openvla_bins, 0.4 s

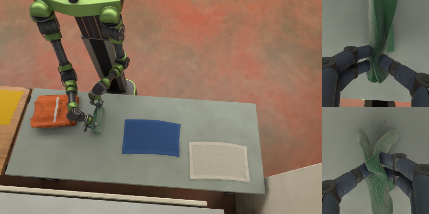R -525 147 1727, -1 40 92, -99 -10 3, 5, tips 0 -10 142, 12 11 145, -12 12 145. L -506 -12 1797, -1 62 79, -99 -9 6, 6, tips 0 11 143, 12 -12 145, -12 -12 145. Base. Camera 2599, 2 -40 -91

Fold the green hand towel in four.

128 119 108 128 128 128 0 128 128 128 128 128 128 128 128 128 128 120 108 128 128 128 0 128 128 128 128 128 128 128 128 128 128 128 128
